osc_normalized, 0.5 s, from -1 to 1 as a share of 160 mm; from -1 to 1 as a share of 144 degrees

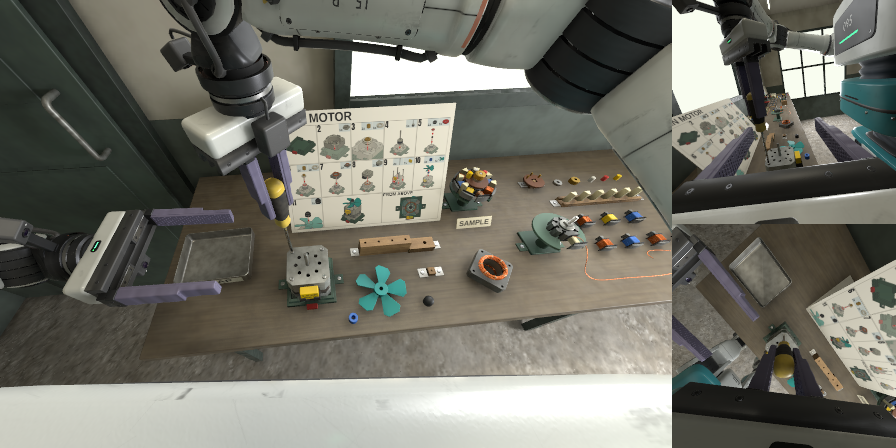R 402 91 1057, 0 0 -100, 76 -65 0, 28. L 330 174 1038, 8 -100 -5, -100 -8 0, 112. Base. Head -1 54. Camera 143 -1 1353, 59 -1 -81, -2 -100 0

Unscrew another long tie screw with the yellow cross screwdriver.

[0.000, -0.003, 0.002, 0.002, -0.001, -0.438, 1.00, 0.000, 0.000, 0.000, 0.000, 0.000, 0.000, -0.76, 0.000, 0.000, 0.000, 0.000, 0.000]
